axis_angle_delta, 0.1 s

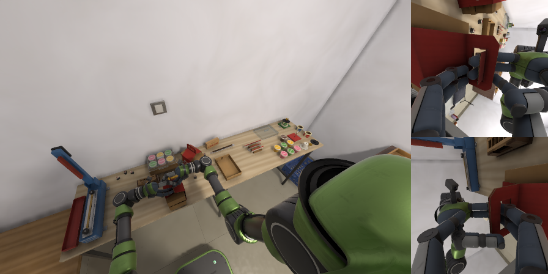R 527 22 1046, 0 88 -48, 0 -48 -88, 49, tips 0 -33 146, 12 32 147, -12 35 147. L 505 2 1019, 0 -88 -48, 0 -48 88, 39, tips 0 29 146, 12 -28 147, -12 -27 147. Base. Camera 109 -32 1762, 65 -28 -70, -39 -92 0

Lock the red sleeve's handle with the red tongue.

right position: 0.0 -0.4 -0.1; rotation: -1.00 -0.06 0.00 3.9; gripper: 5.0; thumb: 0.0 0.0 0.0; index: 0.0 0.0 0.0; middle: 0.0 0.1 0.0
left position: 0.0 0.0 0.0; gripper: 3.9; thumb: 0.0 0.0 0.0; index: 0.0 0.1 0.0; middle: 0.0 0.0 0.0
base: 0.0 0.0 0.0
